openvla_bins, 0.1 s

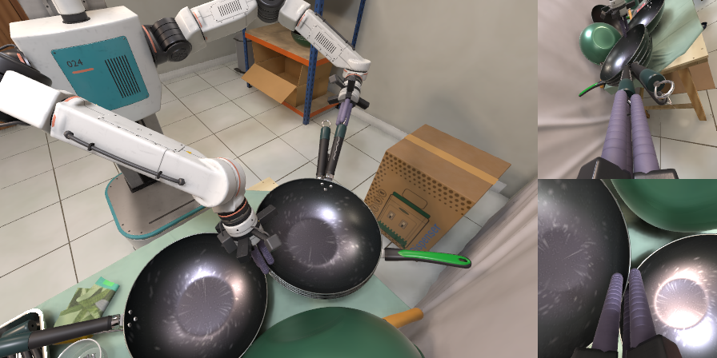R -9 199 567, 35 80 48, 4 50 -86, 13. L 243 -189 805, -32 88 -35, -73 1 69, 9. Camera 668, -1 -68 -73

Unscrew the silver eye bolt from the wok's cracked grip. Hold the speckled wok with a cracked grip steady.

128 128 128 128 128 128 1 128 128 128 139 100 138 3
